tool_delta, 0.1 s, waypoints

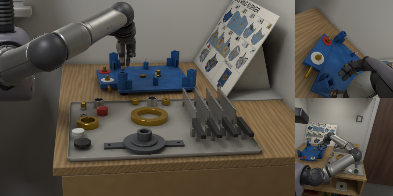R -63 447 1455, 1 100 0, 15 0 99, 28, tips 12 19 104, 20 60 105, 5 60 105, -8 34 56. Base. Camera 549, 1 36 93, 100 -2 0

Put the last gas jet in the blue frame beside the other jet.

R547429509500501423501t501500501i500500500m500501501r500500499 B500500500
